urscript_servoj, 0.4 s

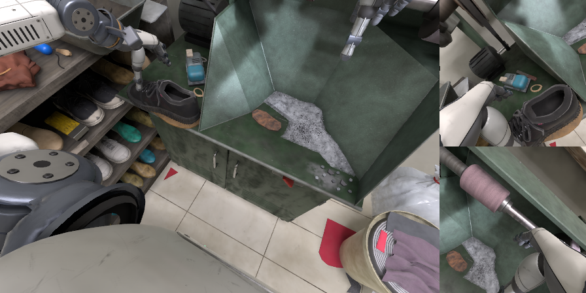R joints 107 18 -74 89 -109 98 -114, 491 -8 320, 0 0 -100, 100 1 0, 96, tips 15 -12 123, 21 106 124, 4 106 125, -13 107 122, -28 104 102. L joints 48 101 -54 111 86 -47 14, 402 400 142, 0 0 -100, -100 3 0, 96, tips 15 12 123, 21 -102 125, 4 -107 126, -12 -107 122, -28 -105 102. Torso joints 496. Camera 99 32 511, 44 24 -87, 48 -88 0
servoj([1.8652, 0.3198, -1.2929, 1.5480, -1.9055, 1.7166, -1.9927]) # right
rq_move(0) # right
set_thumb([0.015, -0.012, 0.123]) # right
set_index([0.021, 0.106, 0.124]) # right
set_middle([0.004, 0.106, 0.125]) # right
set_ring([-0.013, 0.107, 0.122]) # right
set_little([-0.028, 0.104, 0.102]) # right
servoj([0.8378, 1.7603, -0.9356, 1.9356, 1.5062, -0.8133, 0.2526]) # left
rq_move(0) # left
set_thumb([0.015, 0.012, 0.123]) # left
set_index([0.021, -0.102, 0.125]) # left
set_middle([0.004, -0.107, 0.126]) # left
set_ring([-0.012, -0.107, 0.122]) # left
set_little([-0.028, -0.105, 0.102]) # left
set_torso([0.496])

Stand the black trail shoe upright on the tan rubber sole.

servoj([1.8651, 0.3193, -1.2931, 1.5463, -1.9056, 1.7161, -1.9935]) # right
servoj([0.8938, 1.9165, -0.9133, 2.0211, 1.6587, -0.8539, 0.1858]) # left
set_index([0.021, -0.106, 0.124]) # left
